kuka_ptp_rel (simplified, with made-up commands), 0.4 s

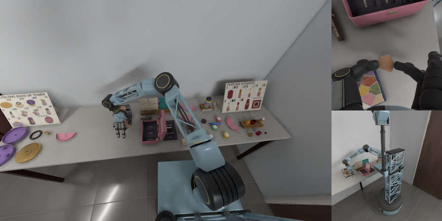R joints -16 75 58 79 125 -80 96, 540 510 856, -22 -26 -94, -95 28 14, 36, tips 0 -32 157, 30 113 167, 0 28 160, -30 108 170. Torso joints 558. Base. Camera 16 200 1703, 63 -3 -78, -5 -100 0

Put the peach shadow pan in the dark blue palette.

PTP_REL {A1 -4.09, A2 0.82, A3 -0.09, A4 -5.18, A5 -9.95, A6 -3.46, A7 -30.71}
GRIP(21.5)
SET_index({index_x 0.0, index_y -2.9, index_z 2.7})
SET_ring({ring_x 0.0, ring_y -2.9, ring_z 2.3})
